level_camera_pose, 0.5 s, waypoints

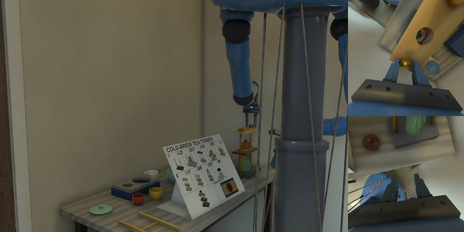R 519 417 1560, -23 89 39, 65 -16 74, 44. L 454 260 1826, 0 100 0, -98 0 19, 35. Base. Camera 531, 0 11 99, 100 0 0
R630604640477589539565484574044 L613565706500600500402500519035 B500500500

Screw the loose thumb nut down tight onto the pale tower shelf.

L613565706500600500446500416035
